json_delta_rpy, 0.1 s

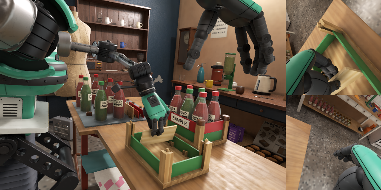R 355 -424 359, 0 1 -100, 94 -35 -1, 96, tips 15 -12 123, 21 106 124, 4 106 125, -13 107 122, -28 104 102. L 406 -128 106, 27 27 -92, -8 96 26, 2, tips 15 -38 124, 23 -55 125, 7 -55 125, -10 -43 56, -22 -41 51. Base. Camera 78 -663 368, 45 87 -21, 89 -45 6

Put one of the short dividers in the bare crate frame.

{"left": {"position": {"x": 0.1, "y": 0.4, "z": -2.2}, "grip": 0.00}}
